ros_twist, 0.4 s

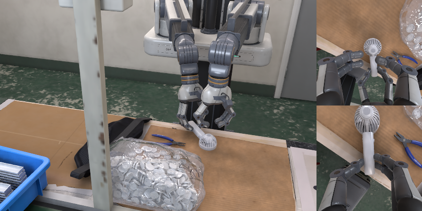R 607 33 24, 29 20 -94, 62 -79 2, 19, tips 0 -18 145, 12 17 146, -12 18 146. L 675 100 74, 0 -1 -100, 50 -87 1, 24, tips 0 21 130, 12 -20 131, -12 -20 131. Camera 1575 138 624, -85 -21 -48, -25 97 2

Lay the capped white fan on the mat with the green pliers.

right_twist: {linear: {x: 0.002, y: -0.018, z: 0.040}, angular: {x: 0.03, y: -0.05, z: -0.03}}
right_gripper: {position: 0.004}
right_thumb: {thumb_x: 0.000, thumb_y: 0.000, thumb_z: 0.000}
right_index: {index_x: 0.000, index_y: 0.000, index_z: 0.000}
right_middle: {middle_x: 0.000, middle_y: 0.000, middle_z: 0.000}
left_twist: {linear: {x: 0.011, y: 0.022, z: 0.044}, angular: {x: 0.00, y: 0.00, z: 0.00}}
left_gripper: {position: 0.024}
left_thumb: {thumb_x: 0.000, thumb_y: 0.000, thumb_z: 0.000}
left_index: {index_x: 0.000, index_y: 0.000, index_z: 0.000}
left_middle: {middle_x: 0.000, middle_y: 0.000, middle_z: 0.000}
